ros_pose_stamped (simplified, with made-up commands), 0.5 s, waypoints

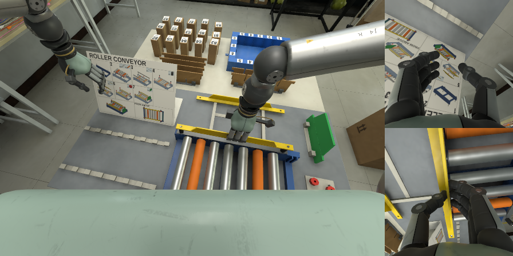R 392 -166 151, -6 2 -100, -97 22 6, 0, tips 0 -10 145, 23 7 146, 0 7 147, -23 8 146. L 568 402 230, 0 1 -100, -18 98 1, 38, tips 0 29 145, 23 -27 147, 0 -27 147, -23 -27 146. Base. Head 0 60. Camera 122 1 678, 50 0 -87, 0 -100 0
right_pose: {position: {x: 0.3925, y: -0.1659, z: 0.1511}, orientation: {x: 0.623, y: -0.782, z: -0.025, w: 0.018}}
right_gripper: {position: 0.0000}
right_thumb: {thumb_x: 0.0000, thumb_y: -0.0098, thumb_z: 0.1449}
right_index: {index_x: 0.0230, index_y: 0.0068, index_z: 0.1462}
right_middle: {middle_x: 0.0000, middle_y: 0.0072, middle_z: 0.1466}
right_ring: {ring_x: -0.0230, ring_y: 0.0077, ring_z: 0.1462}
left_pose: {position: {x: 0.5680, y: 0.4024, z: 0.2296}, orientation: {x: -0.089, y: 0.996, z: 0.003, w: 0.001}}
left_gripper: {position: 0.0378}
left_thumb: {thumb_x: 0.0000, thumb_y: 0.0286, thumb_z: 0.1451}
left_index: {index_x: 0.0230, index_y: -0.0270, index_z: 0.1470}
left_middle: {middle_x: 0.0000, middle_y: -0.0270, middle_z: 0.1470}
left_ring: {ring_x: -0.0230, ring_y: -0.0270, ring_z: 0.1465}
base: {forward: 0.0000, left: 0.0000, turn_left: 0.000}
head: {pan: 0.002, tilt: 1.047}

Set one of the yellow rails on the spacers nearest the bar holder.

right_pose: {position: {x: 0.3919, y: -0.1656, z: 0.1420}, orientation: {x: 0.623, y: -0.782, z: -0.024, w: 0.017}}
right_thumb: {thumb_x: 0.0000, thumb_y: 0.0119, thumb_z: 0.1332}
right_index: {index_x: 0.0230, index_y: -0.0059, index_z: 0.1403}
right_middle: {middle_x: 0.0000, middle_y: -0.0055, middle_z: 0.1407}
right_ring: {ring_x: -0.0230, ring_y: -0.0034, ring_z: 0.1408}
left_pose: {position: {x: 0.5680, y: 0.4025, z: 0.2296}, orientation: {x: -0.090, y: 0.996, z: 0.003, w: 0.001}}
left_gripper: {position: 0.0385}
left_thumb: {thumb_x: 0.0000, thumb_y: 0.0283, thumb_z: 0.1450}
left_index: {index_x: 0.0230, index_y: -0.0273, index_z: 0.1469}
left_middle: {middle_x: 0.0000, middle_y: -0.0273, middle_z: 0.1469}
left_ring: {ring_x: -0.0230, ring_y: -0.0269, ring_z: 0.1464}
base: {forward: -0.0001, left: 0.0002, turn_left: 0.000}
